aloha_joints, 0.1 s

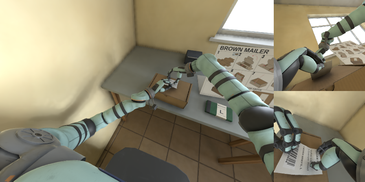R joints 74 21 -45 48 107 -73 -3, 622 2 92, -20 19 -96, 58 82 4, 36, tips 13 14 104, 18 64 105, 4 63 105. L joints 26 23 -34 102 -20 -10 75, 541 6 116, 55 -69 -47, -59 7 -80, 0, tips 14 -38 102, 18 -45 104, 4 -44 102. Torso joints 232. Base. Head 21 44. Camera 139 30 549, 56 26 -79, 36 -93 -5
[0.453, 0.404, -0.588, 1.776, -0.351, -0.179, 1.314, 0.00, 0.014, -0.038, 0.102, 0.018, -0.045, 0.104, 0.004, -0.044, 0.102, 1.295, 0.369, -0.778, 0.844, 1.860, -1.272, -0.045, 0.45, 0.013, 0.014, 0.104, 0.018, 0.064, 0.105, 0.004, 0.063, 0.105, 0.232, 0.000, 0.000, 0.000, 0.373, 0.776]

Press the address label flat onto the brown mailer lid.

[0.455, 0.405, -0.590, 1.777, -0.349, -0.182, 1.316, 0.00, 0.017, -0.063, 0.088, 0.016, -0.023, 0.090, 0.004, -0.034, 0.096, 1.295, 0.361, -0.781, 0.825, 1.862, -1.278, -0.050, 0.48, 0.013, 0.015, 0.104, 0.018, 0.064, 0.105, 0.003, 0.068, 0.107, 0.231, 0.000, 0.000, 0.000, 0.376, 0.776]
